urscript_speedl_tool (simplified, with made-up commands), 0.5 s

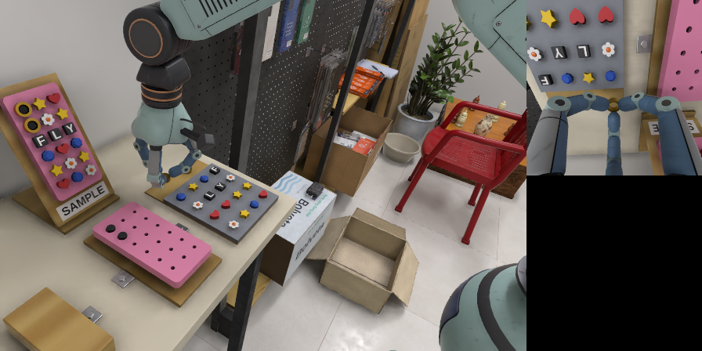R -116 420 515, 0 100 -1, -90 0 -45, 15, tips 0 -16 133, 13 7 133, -13 7 133. Base. Camera 464, 9 60 79, 99 -15 0

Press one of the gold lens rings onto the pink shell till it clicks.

speedl(in_tool([0.140, 0.112, -0.033, 0.01, 0.00, 0.58]), a=5)
rq_move(255)
set_thumb([0.000, 0.000, 0.000])
set_index([0.000, 0.000, 0.000])
set_middle([0.000, 0.000, 0.000])
set_base([0.000, 0.000, 0.000])
